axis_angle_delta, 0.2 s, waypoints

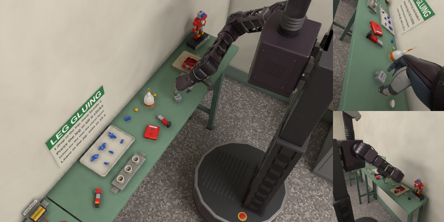R 384 21 52, 17 -17 -97, 71 70 0, 28, tips 12 11 105, 13 67 105, 5 37 62, -8 34 55, -18 33 50. Base. Camera 7 884 1228, 27 -51 -81, -88 -47 0

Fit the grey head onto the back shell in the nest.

position: 0.2 0.9 -0.5; rotation: -0.38 -0.36 0.85 2.4; gripper: 2.8; thumb: 0.0 0.0 0.0; index: 0.0 0.0 0.0; middle: 0.0 0.0 0.0; ring: 0.0 0.0 -0.1; little: 0.0 0.0 -0.1
